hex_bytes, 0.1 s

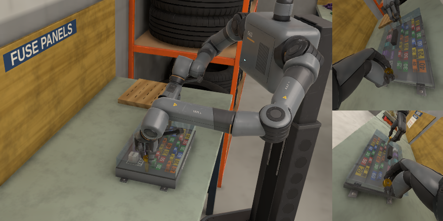R 63 772 1434, 0 100 -1, -50 -1 -86, 19, tips 9 30 122, 25 64 124, 6 67 124, -14 43 56. L -24 772 1118, 0 100 -1, 33 0 -94, 19, tips 21 -30 123, 25 -67 125, 6 -65 124, -14 -43 56. Base. Camera 872, 2 46 89, 100 -5 0

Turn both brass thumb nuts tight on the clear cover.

800800800800800800F4580C7FF7FF800800800800800800800800800806806800800800800F5C800800800800800800800800800800800800800800800
